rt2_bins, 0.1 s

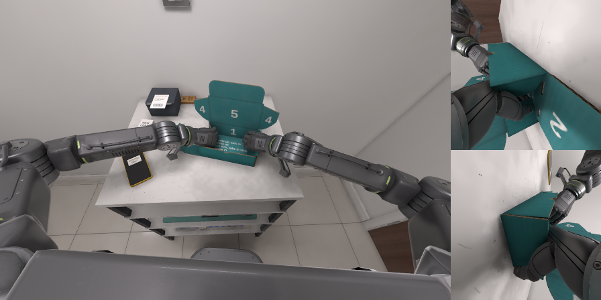R 508 -88 875, 69 -14 -71, 13 99 -7, 39, tips 12 16 104, 17 70 105, 3 64 105, -10 63 102, -23 65 92. L 535 83 869, 77 -8 -63, 18 98 8, 0, tips 14 -36 103, 17 -47 105, 4 -43 106, -10 -40 102, -23 -41 91. Base. Camera 125 5 1356, 59 3 -81, 6 -100 0

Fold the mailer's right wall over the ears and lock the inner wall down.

0 128 127 129 128 128 128 128 128 128 128 128 128 128 128 128 128 128 128 128 128 128 128 128 128 128 128 128 128 255 128 128 128 128 128 128 128 128 128 128 128 128 128 128 128 128 128 128
